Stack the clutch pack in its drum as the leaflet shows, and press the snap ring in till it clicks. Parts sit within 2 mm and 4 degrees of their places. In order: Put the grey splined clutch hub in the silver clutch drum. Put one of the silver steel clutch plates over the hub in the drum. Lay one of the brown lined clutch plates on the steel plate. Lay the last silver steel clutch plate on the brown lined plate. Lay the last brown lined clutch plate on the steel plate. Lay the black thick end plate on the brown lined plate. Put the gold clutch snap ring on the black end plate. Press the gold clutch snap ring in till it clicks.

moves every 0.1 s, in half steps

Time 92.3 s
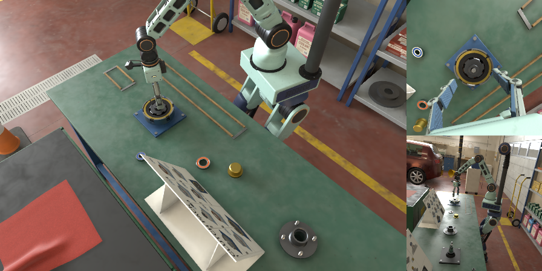C553 R447735476500600500476499597101e512611489

R532446509
R530460509
R524472507
R514486503
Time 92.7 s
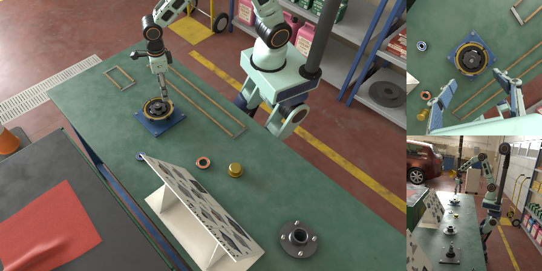C553 R453727477499600500476500597101e521605492

R506494502
hold
hold
hold
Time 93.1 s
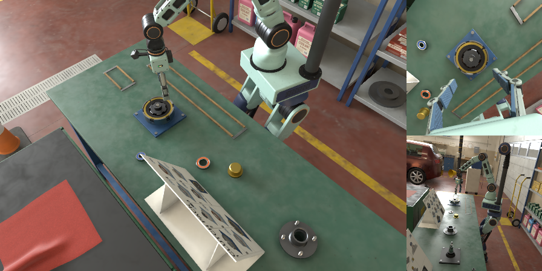C553 R453727478500600500476500597101e522604493

hold
hold
hold
hold
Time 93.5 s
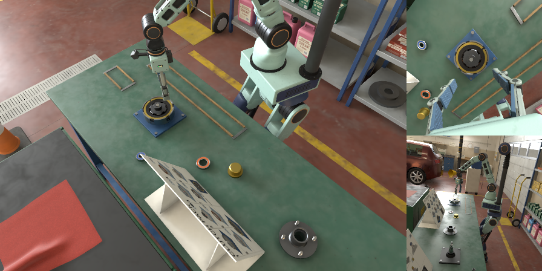C553 R453727478500600500476500597101e522604492

done
